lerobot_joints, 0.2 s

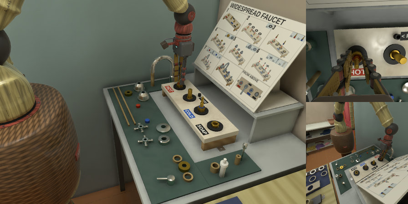R joints -30 36 26 74 0 44 16, 609 337 95, 0 0 -100, 24 -97 0, 23. Torso joints 253. Camera 398 -597 599, 8 83 -55, 100 -10 -1
{"j1.pos": -30.1, "j2.pos": 36.1, "j3.pos": 25.8, "j4.pos": 74.4, "j5.pos": 0.1, "j6.pos": 43.6, "j7.pos": 16.1, "grip.pos": 18, "t1.pos": 253.4}

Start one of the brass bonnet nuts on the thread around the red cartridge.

{"j1.pos": -30.2, "j2.pos": 34.9, "j3.pos": 25.4, "j4.pos": 74.9, "j5.pos": 0.1, "j6.pos": 44.7, "j7.pos": 16.1, "grip.pos": 18, "t1.pos": 253.4}
